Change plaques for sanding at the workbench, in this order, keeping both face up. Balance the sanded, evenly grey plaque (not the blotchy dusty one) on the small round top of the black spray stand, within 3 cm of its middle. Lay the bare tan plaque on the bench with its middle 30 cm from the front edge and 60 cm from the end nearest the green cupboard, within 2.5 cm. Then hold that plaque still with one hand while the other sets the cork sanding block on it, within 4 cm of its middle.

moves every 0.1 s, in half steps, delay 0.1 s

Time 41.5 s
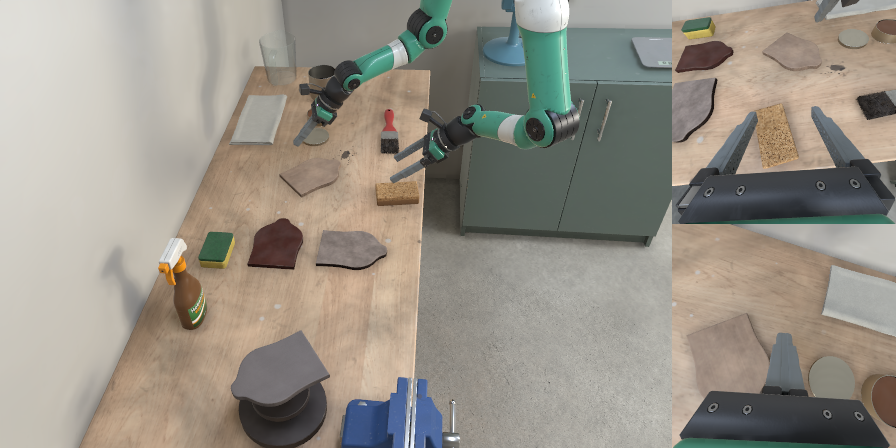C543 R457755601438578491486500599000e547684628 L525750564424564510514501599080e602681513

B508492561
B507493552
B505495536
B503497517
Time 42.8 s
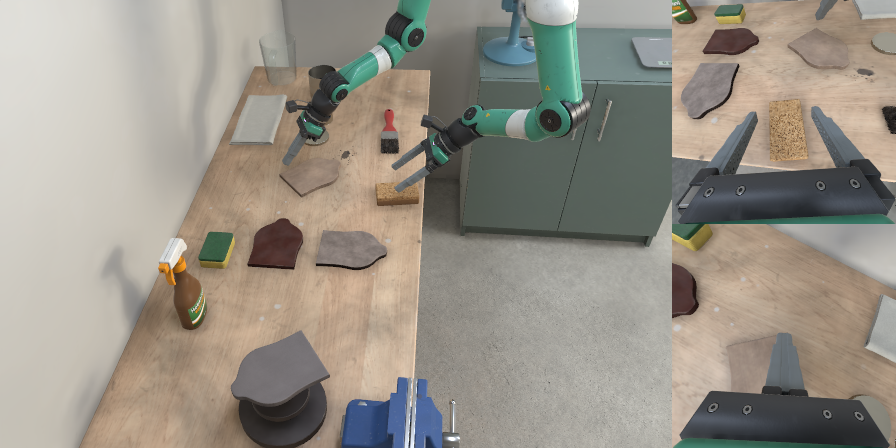C543 R452757585445582484471499596000e534683624 L525754558423564498498501600080e607682522

R498530498513500459500 L500568502
R502528498512498457500 L500556502
R504528497509498462500 L502538500
R506528499507500470500 L502520500
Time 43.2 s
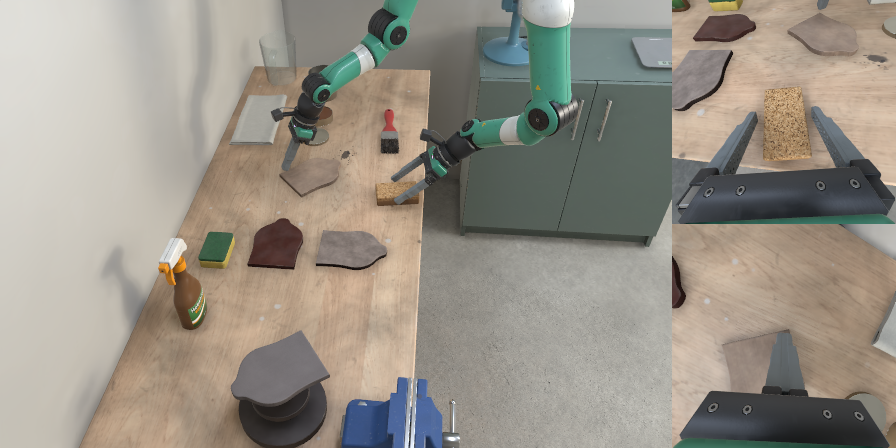C543 R451762585464593490471499596000e521677618 L525764559423564497497501600080e603684526

R506526499505500481500
R506522501
R504514501
R502508502
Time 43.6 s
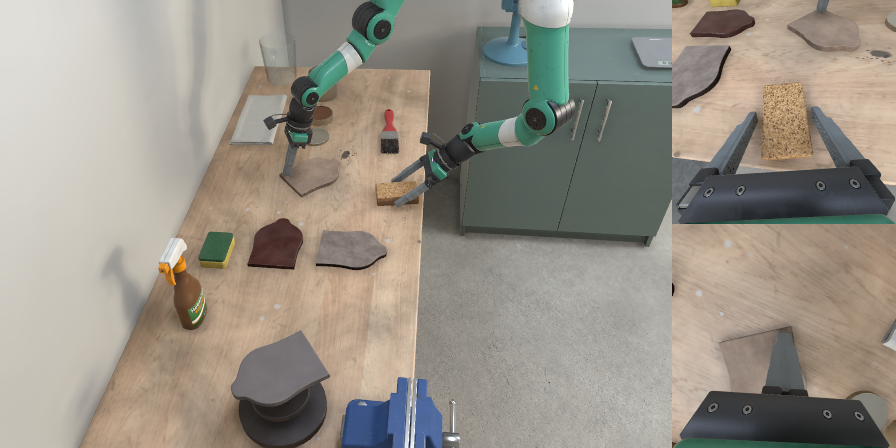C543 R452765585471595491471500596000e514672614 L525765559423564497497501600080e603684527

hold
hold
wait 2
L500500500500500500460
L500500500500500500460
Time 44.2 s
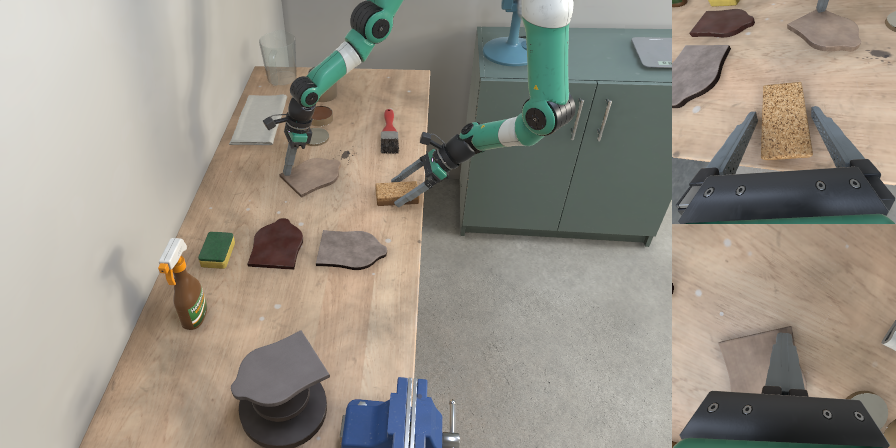C543 R452765584472596491470500596000e513671614 L525765559423564497497501600076e603684527

L500500500500500500460
L500500500500500500460
L500500500500500500490
L500500498500500500490
L500486500500500500490
L500460500
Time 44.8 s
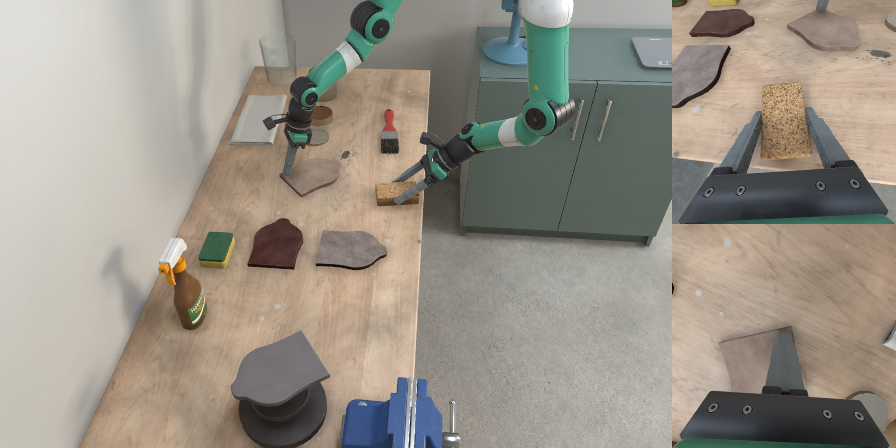C543 R452765584472596491470500596000e513671614 L525765559423564497497501600061e603684527

L500432500
L500412500
L500418500
L500442500
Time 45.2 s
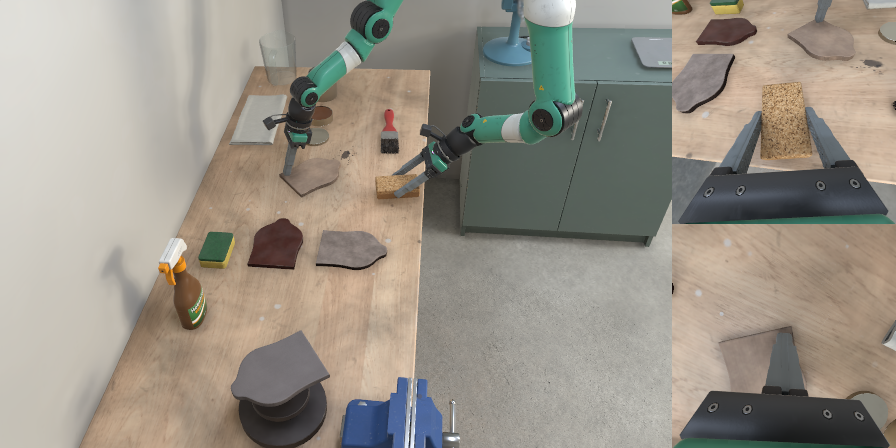C543 R452765584472595491470500596000e513671614 L525755559423564497497500600061e607682522

hold
hold
hold
hold
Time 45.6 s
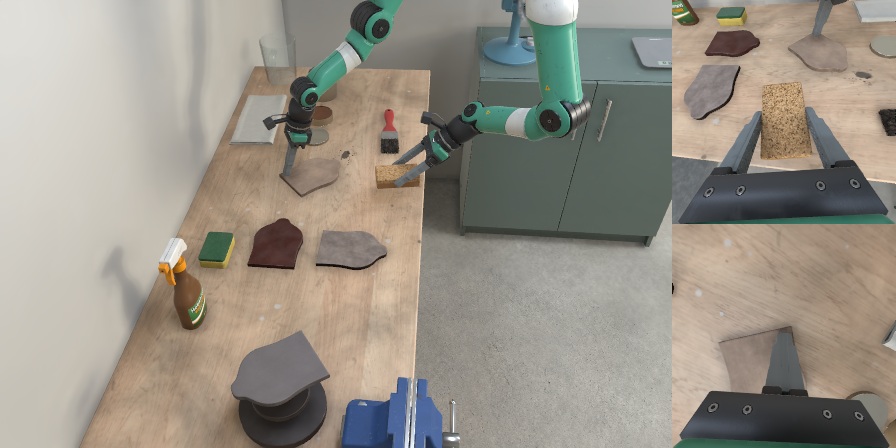C543 R452765584472595491470500596000e513671614 L525750559423564497497501600061e608681521

hold
L485500519
L467500541500502500500
L441500568500504500500
L422500586500506500500
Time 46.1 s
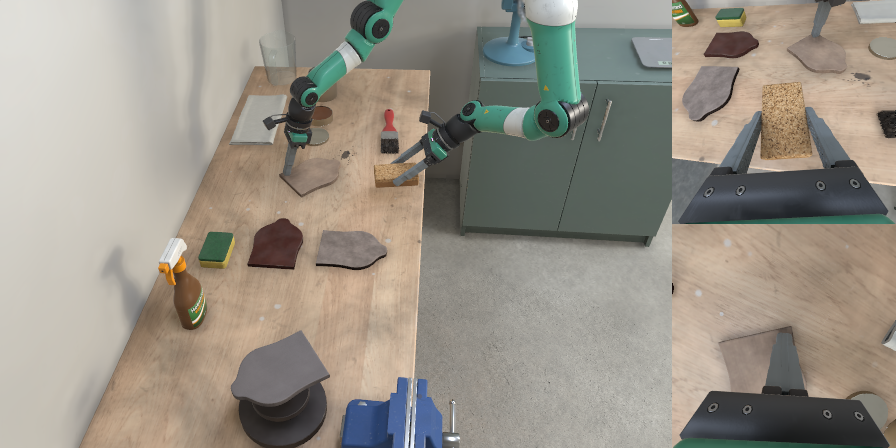C543 R452765584472595491470500596000e513671614 L522750562423564498497501600061e605683524

L404498595500508500500
L392498597500510500500
L380498589500512500500
L370498577502516500500
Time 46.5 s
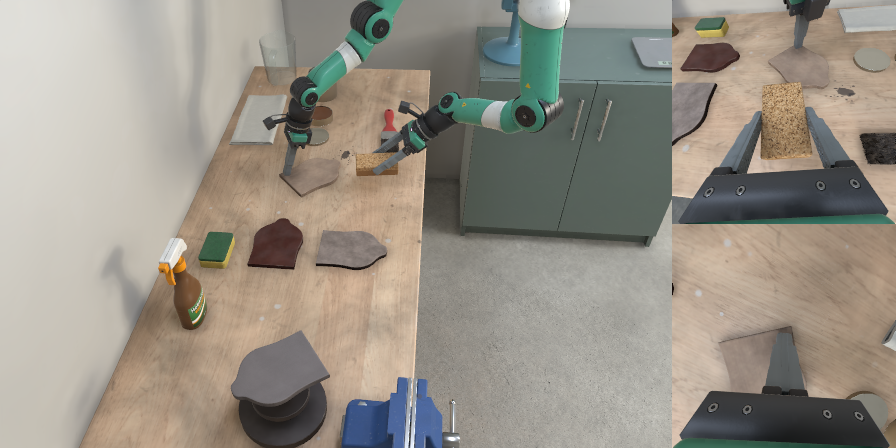C543 R452765584472595491470500596000e513671614 L508750576423564500501501600061e594687538

L362500558502518500500
L357502541502520500500
L368520524500520500500
L386538513500518502500
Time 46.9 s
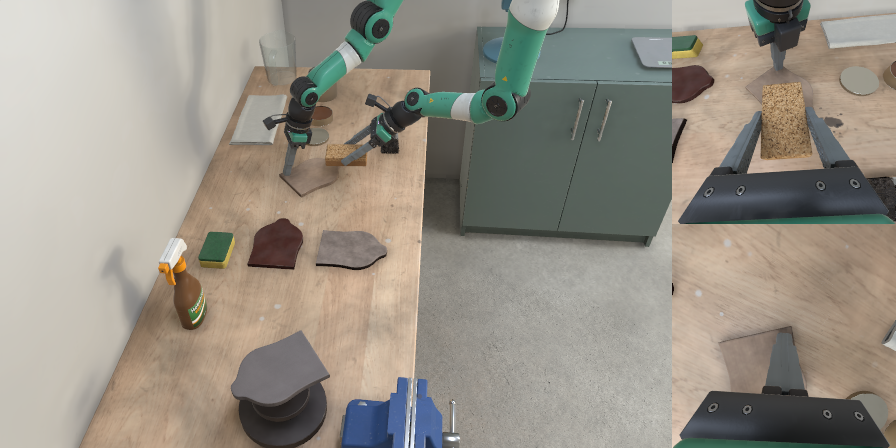C543 R452765584472595491471500596000e513671614 L487751585424564508511500599061e578686550

L421554504
L456556502
L484550501
L498538502
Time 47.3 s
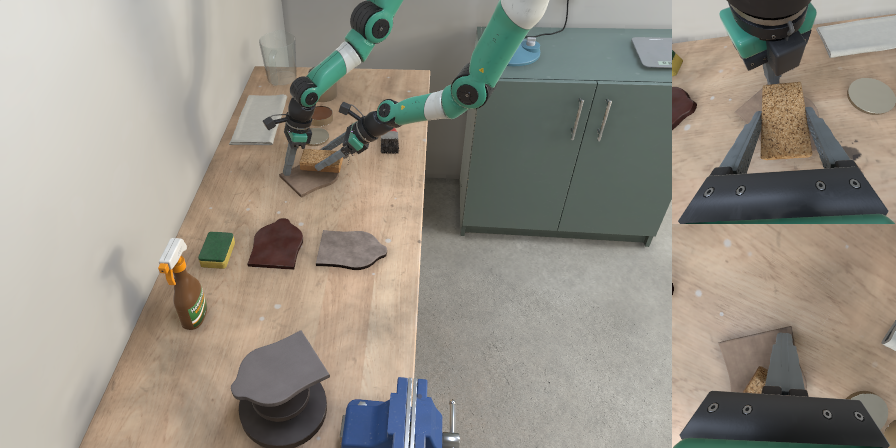C543 R452765584472595491471500596000e513671614 L474758586423563512517501599061e564682556

L502526502502502498500
L502518502
hold
L502506502
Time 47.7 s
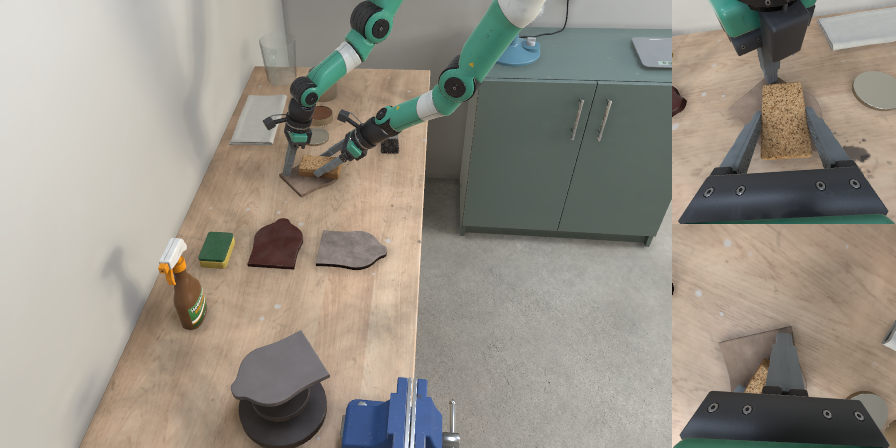C543 R452765584472595491470500596000e513671614 L474761586424563513517500599061e561680558

hold
hold
hold
L504500499500500500500
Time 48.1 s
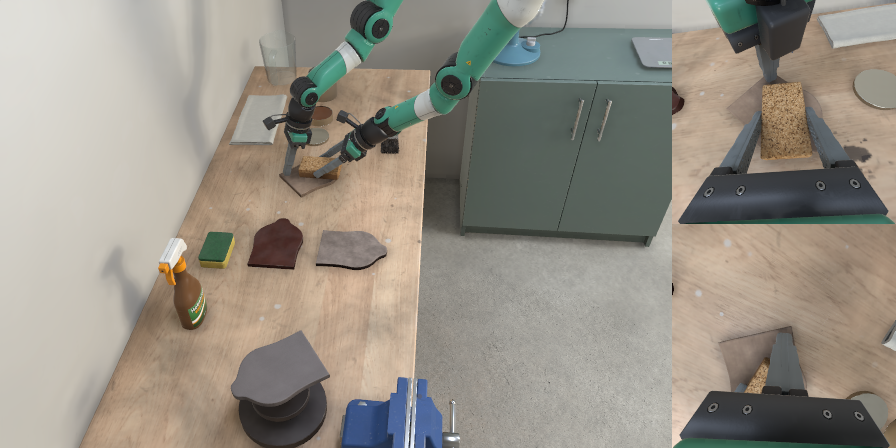C543 R452765584472595491470500596000e513671614 L474762586424564513517500598061e560679558

hold
hold
hold
hold
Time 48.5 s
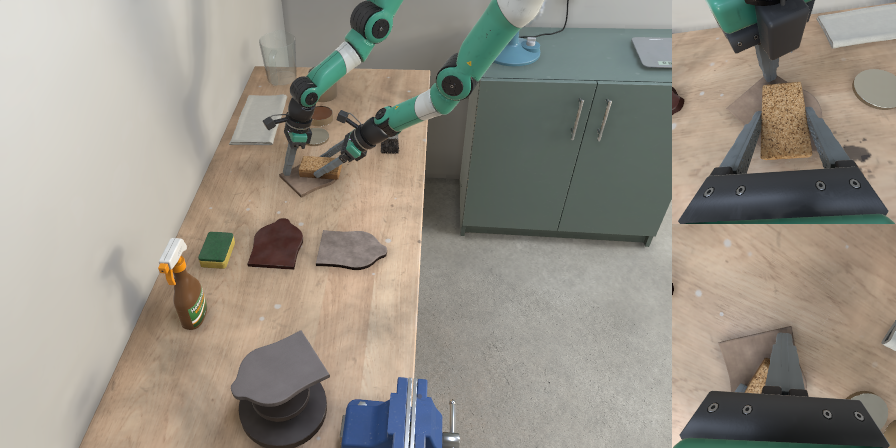C543 R452765584472595491470500596000e513671614 L474762586424564513517500598061e560680558

L502502500500500500519
hold
hold
hold
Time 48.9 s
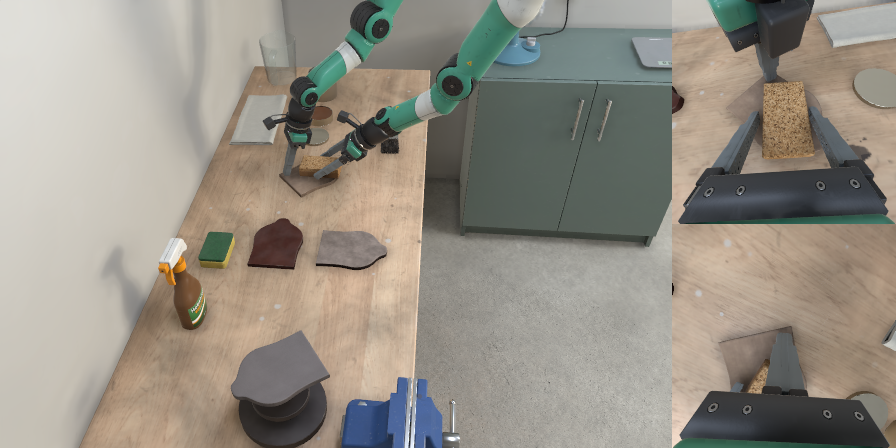C543 R452765584472595491470500596000e513671614 L475762586424564513517500598080e560680558

L500498500
L500494498
R502504502 L500490498
R502494502498500502500 L498480498500500502500
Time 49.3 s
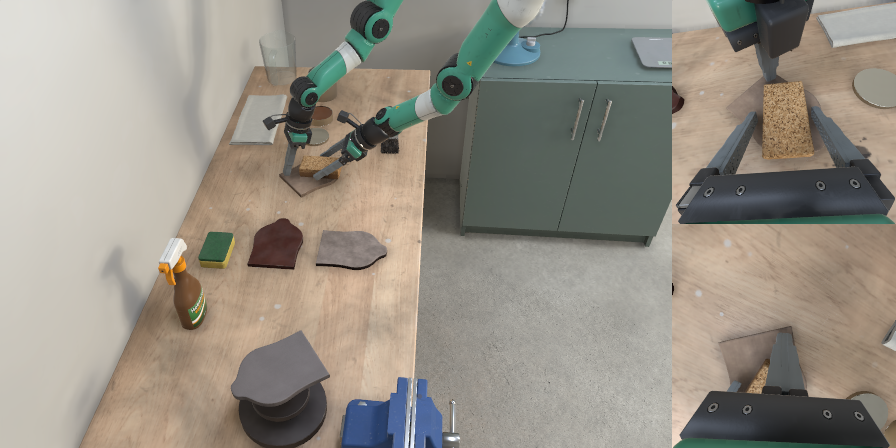C543 R452765584471595491470500596000e513671614 L475762586424564513517500598080e560680558

R501480504497500507500 L500470498
R499462506493500520500 L501456496
R496446511490500532500 L503440493500500500500
R497442515488500543500 L506422487
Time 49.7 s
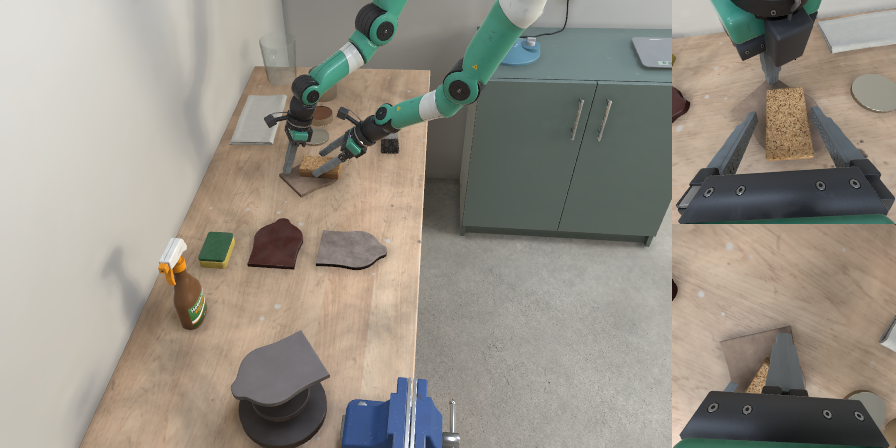C543 R452762585467594490470500596000e522677618 L474757586424563513517500599080e567683554

R497440517485500550500 L511410482
R495442517486500554500 L512412479
R495444517486500554500 L512424479
R497452515486500547500 L508450486
